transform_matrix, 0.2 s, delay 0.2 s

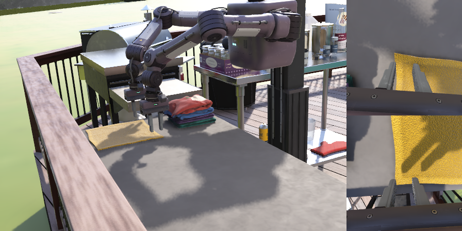R 539 -245 842, 0 0 -100, 100 0 0, 29. L 543 -10 842, 0 0 -100, 100 0 0, 30. Base. Camera 1048 1452 1375, -35 -89 -30, -92 39 -7
right matrix: -0.001 1.000 -0.002 0.539 1.000 0.001 0.002 -0.245 0.002 -0.002 -1.000 0.842; gripper: 0.029
left matrix: 0.002 1.000 0.002 0.543 1.000 -0.002 0.004 -0.010 0.004 0.002 -1.000 0.842; gripper: 0.030
base: 0.000 0.000 0.000

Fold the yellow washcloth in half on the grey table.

right matrix: -0.001 1.000 -0.001 0.539 1.000 0.001 0.002 -0.244 0.002 -0.001 -1.000 0.842
left matrix: 0.001 1.000 0.002 0.544 1.000 -0.001 0.004 -0.008 0.004 0.002 -1.000 0.842
